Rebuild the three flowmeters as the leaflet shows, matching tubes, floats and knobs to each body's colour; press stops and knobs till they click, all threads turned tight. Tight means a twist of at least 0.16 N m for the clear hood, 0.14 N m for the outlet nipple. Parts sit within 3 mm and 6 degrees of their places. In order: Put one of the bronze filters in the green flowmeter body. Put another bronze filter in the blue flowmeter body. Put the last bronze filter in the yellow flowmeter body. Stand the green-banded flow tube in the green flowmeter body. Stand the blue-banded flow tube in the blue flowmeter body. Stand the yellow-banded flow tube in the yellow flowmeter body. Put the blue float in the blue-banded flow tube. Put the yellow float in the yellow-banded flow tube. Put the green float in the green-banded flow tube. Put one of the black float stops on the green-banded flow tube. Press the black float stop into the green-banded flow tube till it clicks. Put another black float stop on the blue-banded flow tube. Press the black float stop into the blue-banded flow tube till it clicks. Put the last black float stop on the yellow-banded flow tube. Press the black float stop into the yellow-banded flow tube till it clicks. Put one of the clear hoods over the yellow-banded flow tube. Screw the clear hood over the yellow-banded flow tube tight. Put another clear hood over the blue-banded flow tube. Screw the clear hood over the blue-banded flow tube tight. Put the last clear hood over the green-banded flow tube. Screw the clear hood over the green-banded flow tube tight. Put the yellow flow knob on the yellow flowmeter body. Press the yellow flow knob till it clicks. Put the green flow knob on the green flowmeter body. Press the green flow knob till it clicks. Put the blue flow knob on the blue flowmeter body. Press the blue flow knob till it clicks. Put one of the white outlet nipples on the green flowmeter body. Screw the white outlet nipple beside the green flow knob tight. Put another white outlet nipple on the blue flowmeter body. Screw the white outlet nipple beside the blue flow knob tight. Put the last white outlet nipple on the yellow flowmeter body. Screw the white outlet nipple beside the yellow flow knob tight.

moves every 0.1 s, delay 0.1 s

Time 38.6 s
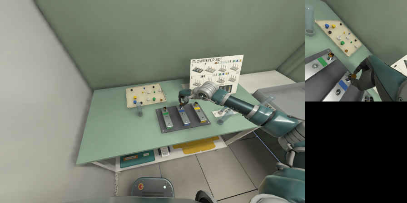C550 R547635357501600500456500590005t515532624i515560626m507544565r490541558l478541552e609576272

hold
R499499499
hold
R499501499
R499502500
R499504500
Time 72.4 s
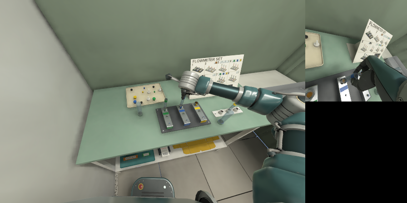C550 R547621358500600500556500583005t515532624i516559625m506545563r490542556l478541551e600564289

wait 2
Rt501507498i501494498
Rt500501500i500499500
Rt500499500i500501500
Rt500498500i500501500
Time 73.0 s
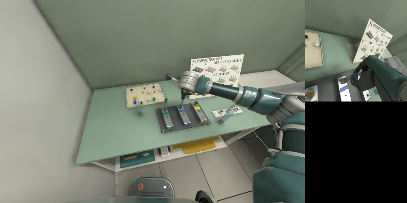C550 R547621358500600500556500583006t516532624i516560626m506545563r490542556l478541551e600564289

Rt500498500i500502500
Rt500497500i499503500
Rt500497500
Rt500498500i500504500m500500503r500499504l501498502
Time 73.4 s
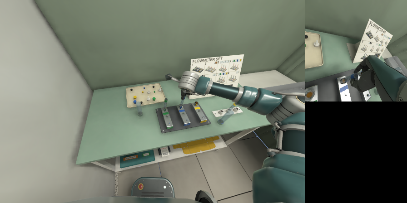C550 R547621358500600500556500583010t515529624i515563626m506545563r490542556l478541551e600564289

Rm500499506l501498505
Rm500499504r501497504l501498505
Rm500499506r500499505l500499503
Rm500499505r500500504l500500502
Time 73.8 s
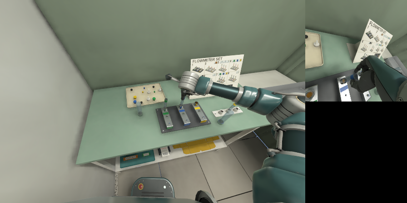C550 R547621358500600500556500583013t515527624i515567626m506544568r490541561l479539555e600564289

Rm500500505r500501503l500500502
Rr500500502
R499496499r500500502l500500502
R499491498
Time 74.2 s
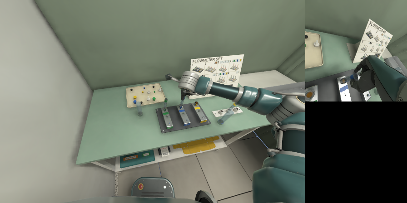C550 R547621358500600500556500583013t515527624i515567626m507544573r490540565l479539558e600564289

R501482498t500497500i500503499
R504474498
R516471498
R533476497i499501500
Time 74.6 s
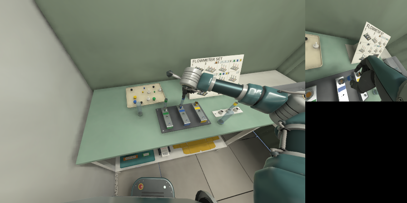C550 R548614358500600500556500583016t515525624i516569625m507544574r490540566l478539559e601561288

R547482497
R553490496
R554494496
R554498497
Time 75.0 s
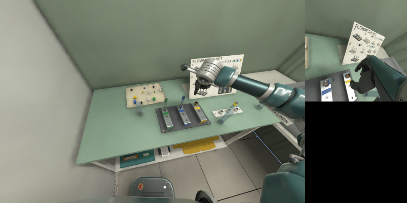C550 R565607357500600500556500583017t515524624i515570625m507544574r490540566l478539559e609558277

R554499497
R554501496
R554502496e512496471
R554504496
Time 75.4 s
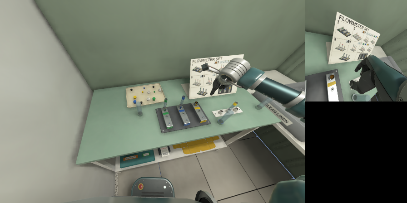C550 R588607356500600500556500583017t515524624i515570625m507544574r490540566l478539559e616558263

R554504496
R554507496
R552508496
R550510497
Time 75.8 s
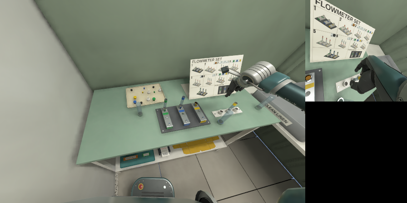C550 R611610355500600500556500583017t515524624i515570625m507544574r490540566l478539559e619558254

R543512497
R535516497
R525518497
R514519498
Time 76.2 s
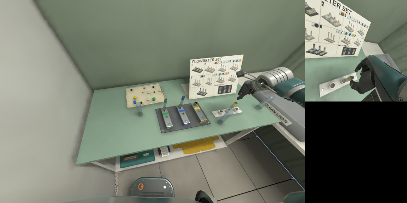C550 R629615354500600500556500583017t515524624i515570625m507544574r490540566l478539559e620559250

R506516499
R500512499
R499506499
hold
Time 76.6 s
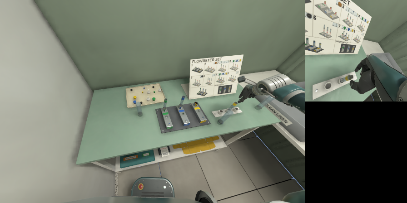C550 R634622353501600500556500583017t515524624i515570625m507544574r490540566l478539559e620560250

R498500499
hold
hold
R499499499
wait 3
R499503499
R499508499
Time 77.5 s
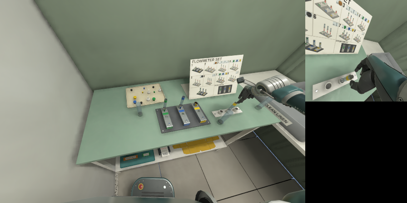C550 R633623354501600500556500583017t515524624i515570625m507544574r490540566l478539559e620560251

R499514499
R499516500
R499516500
R499513499t500502500i500499500
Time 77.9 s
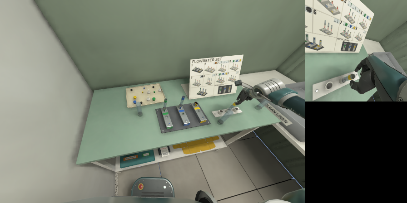C550 R634628354501600500556500583017t515524624i515570625m507544574r490540566l478539559e619561252

R499509499t500504500i500496500
R499506499
Rt500503500i500496500
Rt500503500i500496500
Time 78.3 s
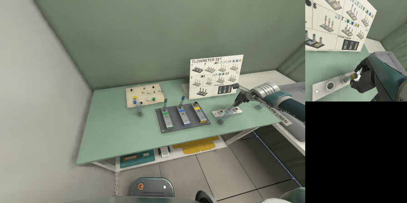C550 R634633354501600500556500583013t515527624i515567625m507544574r490540566l478539559e619562253

Rt500503500i500496500
Rt500503500i501496500
Rt500503500i501496500
Rt500503500i501496500
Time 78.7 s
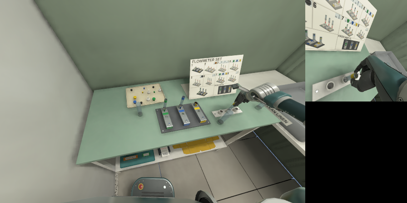C550 R634633354501600500556500583007t515531624i515563625m507544574r490540566l478539559e619562253

Rt500499500i499500500
Rt500505498i500495498m500500499r500500499
R499498499t500511497i501490497m500500497r500500497l501500497
R499494498t501514496i502488496
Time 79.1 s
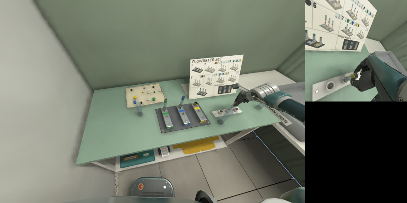C550 R634633354501600500556500583006t515531624i515561625m507544574r490540566l478539559e619562253

R498487498m500500497r500500497
R497477499i502487495m500500497r500500497l501501498
R494470500i502487496m500500497l501501498
R481467501m500500497r500500497l500501498
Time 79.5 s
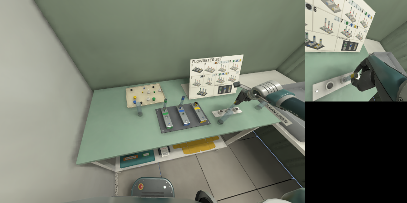C550 R633628354501600500556500583004t515533624i516560625m507544570r490540562l479539556e619561252

R466470503
R454475506t502513496m500500497r500501497l500500498e498495511
R449481506e497494514
R448484506m500500497r500501498l500501498
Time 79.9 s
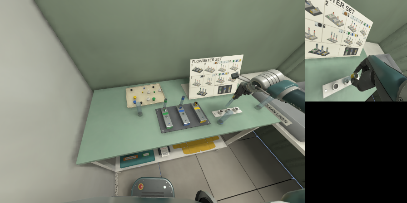C550 R622616356501600500556500583004t515533624i516560625m507544567r490541559l479540554e619559253

R447486506
R447488507m500501498r500501498
R447489507
R449492506
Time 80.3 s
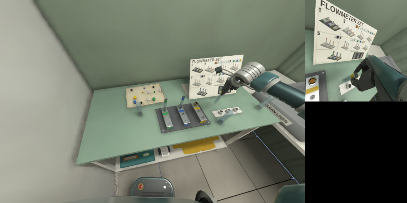C550 R601611359501600500556499583004t515533624i516560625m507545564r490542557l478541552e617558260

R452495505
R458499504
R465504504
R476510502
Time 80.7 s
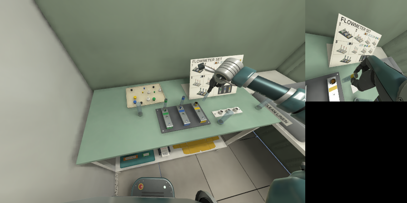C550 R582609362501600500556500583005t515533624i516560625m507545563r490542556l478541551e613558270

R487514501
R495512500
R498508499
R499504498
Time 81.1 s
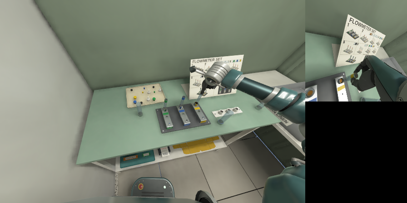C550 R575613363501600500556500583005t515533624i516560625m507545563r490542556l478541551e610560274

hold
hold
hold
hold
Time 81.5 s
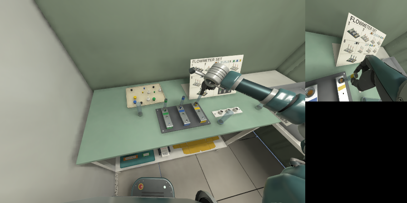C550 R575615362500600500556500583005t515533624i516560625m507545563r490542556l478541551e610561274

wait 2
R499500500
R499502501
R499503502
R499502501
R498502501
